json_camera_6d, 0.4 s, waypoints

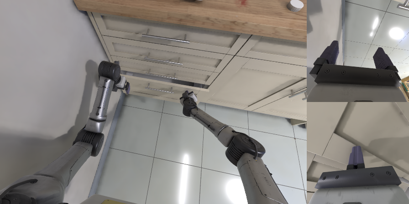R 233 -57 899, 16 -54 83, -77 46 44, 0. L -192 -76 743, 0 36 93, 98 18 -7, 94. Base. Camera 1214, 0 -36 -93
{"right": {"position": [0.233, -0.057, 0.899], "rotation": [0.616, 0.708, 0.346, -0.773, 0.455, 0.443], "gripper": 0.000}, "left": {"position": [-0.192, -0.076, 0.743], "rotation": [0.194, -0.914, 0.355, 0.981, 0.181, -0.069], "gripper": 0.094}, "base": [0.000, 0.000, 0.000]}

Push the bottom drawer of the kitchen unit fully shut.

{"right": {"position": [0.240, -0.089, 0.911], "rotation": [0.615, 0.708, 0.347, -0.772, 0.454, 0.444], "gripper": 0.000}, "left": {"position": [-0.192, -0.077, 0.743], "rotation": [0.193, -0.914, 0.355, 0.981, 0.181, -0.070], "gripper": 0.094}, "base": [0.000, 0.000, 0.000]}
